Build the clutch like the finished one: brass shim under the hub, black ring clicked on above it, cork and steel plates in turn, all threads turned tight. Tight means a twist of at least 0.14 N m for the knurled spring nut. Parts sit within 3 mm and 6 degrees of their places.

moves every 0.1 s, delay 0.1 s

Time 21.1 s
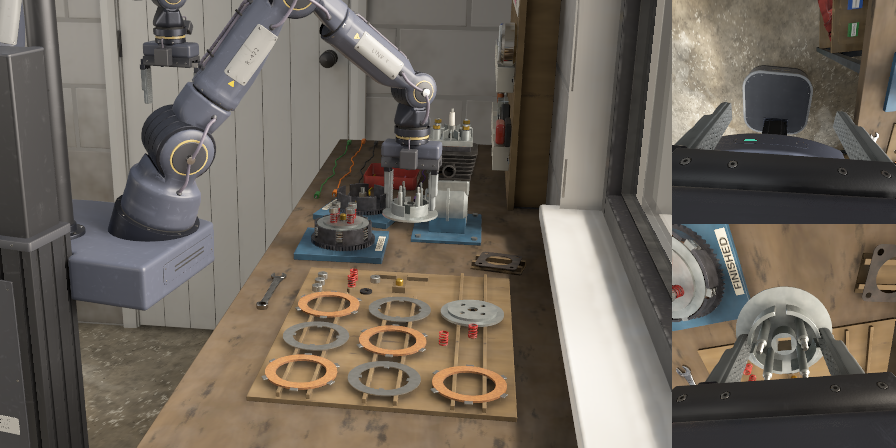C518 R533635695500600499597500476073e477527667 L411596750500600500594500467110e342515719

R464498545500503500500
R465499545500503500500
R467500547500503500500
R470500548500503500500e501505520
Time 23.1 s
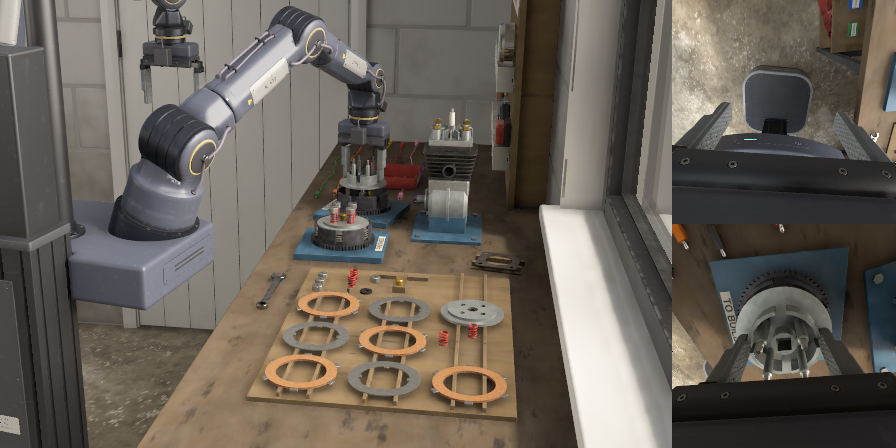C518 R513644777500600500592500462073e478554713 L410596750500600500594500467110e342515718

R498501499500501500500
R498503499
R499504500
R499504500
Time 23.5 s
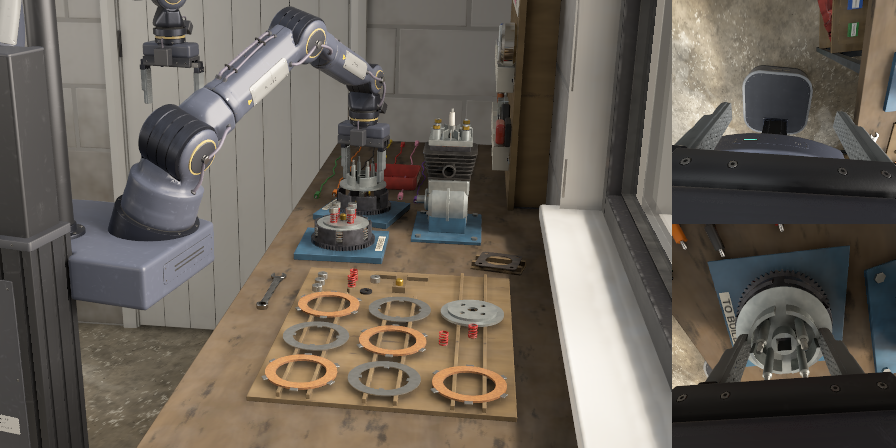C518 R513645777500600500592500461073e478554714 L410596750500600500594500467110e342515718

R499504499
R499504499
R499504499
R499504500
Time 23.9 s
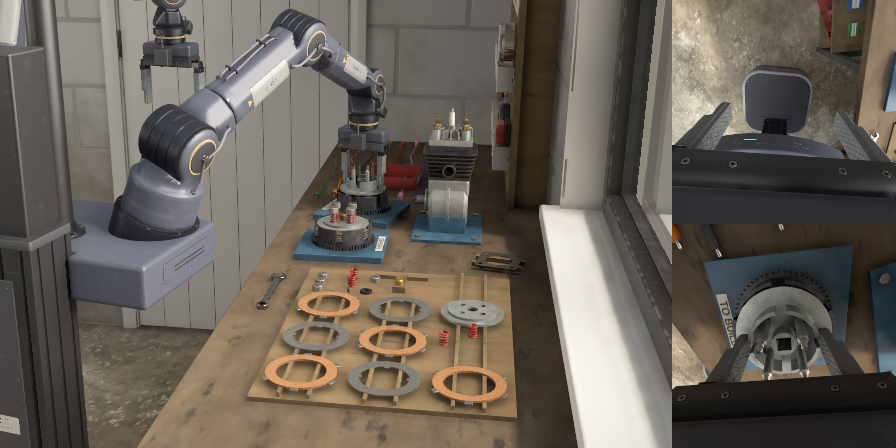C518 R513647777500600500592500461073e479556714 L410596750500600500594500467110e342515718

R499504499
R499504499
R498504499
R499505499
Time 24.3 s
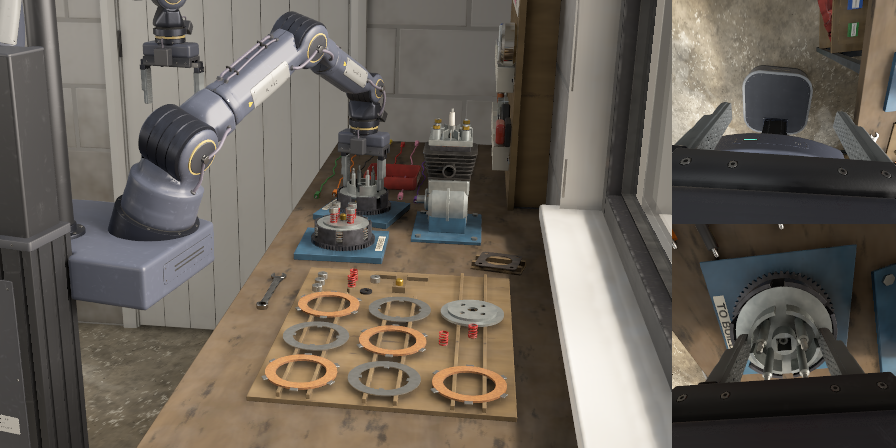C518 R513649777500600500592500461073e479557715 L410596750500600500594500467110e342515718

R499504500
R499504500
R499504499
R499504499500501500500
